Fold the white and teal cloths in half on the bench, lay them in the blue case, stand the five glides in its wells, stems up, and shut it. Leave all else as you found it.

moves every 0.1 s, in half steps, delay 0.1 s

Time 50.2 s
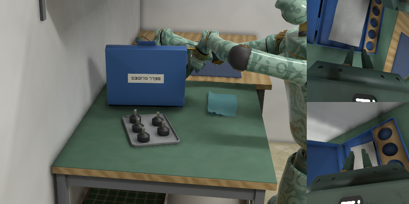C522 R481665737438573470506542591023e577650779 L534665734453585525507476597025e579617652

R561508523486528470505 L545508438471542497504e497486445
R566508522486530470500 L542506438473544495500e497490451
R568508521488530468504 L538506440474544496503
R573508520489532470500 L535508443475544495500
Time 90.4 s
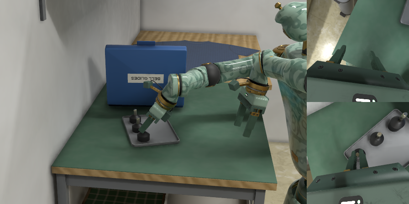C522 R493675624445582516528500596010e555642680 L570656584475597496483500598070e604593518

R514422512
R535444535500502500500
R557472559500506500500
R571492577501508498500
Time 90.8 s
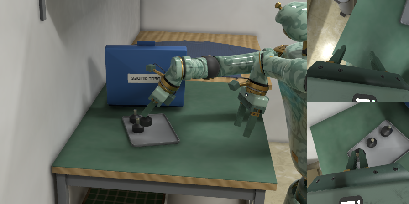C522 R498661629445582516529501596010e553636688 L570656584475597496483500598070e604593518

R578500582501510498500
R581502584501510498500
R581502584503510497500
R579502586501510496500e520436591
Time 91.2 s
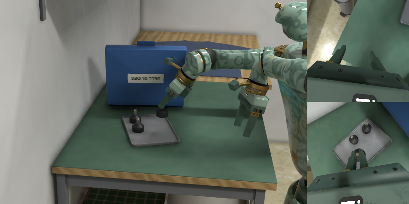C522 R512660643445581518533501594010e553632703 L570656584475597496483500598070e604593518

R578502587501510496500e527438589
R577500592500508497500
R574500592500508497500
R569498595501510498500
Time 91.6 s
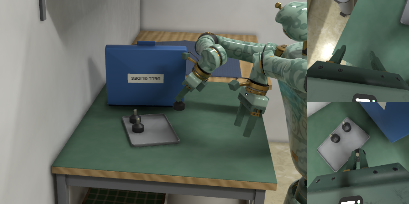C522 R529660664446581522539501592010e561620727 L570656584475597496483500598070e604593518

R562496597503510497500
R550494605
R534494611
R516496614
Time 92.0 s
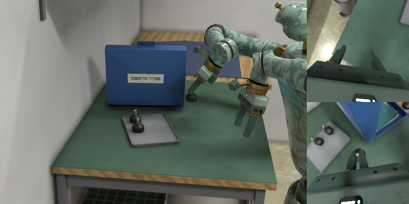C522 R540659684448582524543500590010e574619747 L570656584475597496483500598070e604593518

R500498611500498500500
R483500609500494500500
R467504606500490500500e597548562
R448506598502486501500
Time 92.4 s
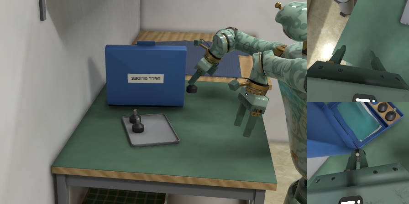C522 R538659707448582522540501592010e594629763 L570656584475597496483500599070e604593518

R435508589502484501500
R424508580502482501500
R418512575500482503500
R412512569500480503500
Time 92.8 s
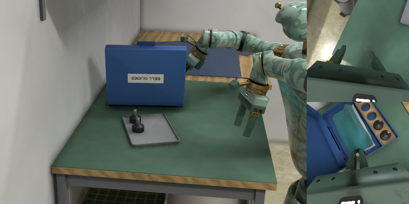C522 R527661723446583518531500595010e603631767 L570656584475597496483500598070e604593518

R412512567500480503500
R415510559500482503500
R419512552499484502500
R428510544499486502500
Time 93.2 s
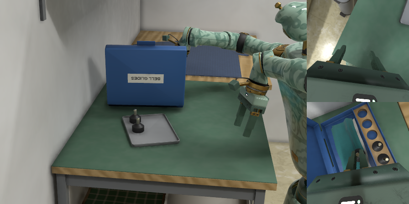C522 R506664738444582510516500599010e600634766 L570656584475597496483500598070e604593518

R442508534500488503500
R466504518500492503500
hold
hold
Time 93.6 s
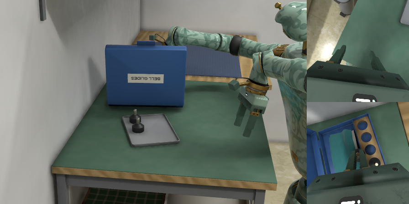C522 R496666745443582505509500600010e596635764 L570656584475597496483500598070e604593518

hold
hold
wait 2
R500498497
hold
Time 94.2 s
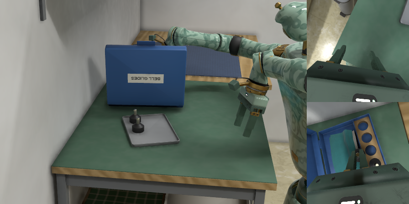C522 R496666744443582505509500600010e596635764 L570656584475597496483500598070e604593518

hold
hold
R498502524
R494508547
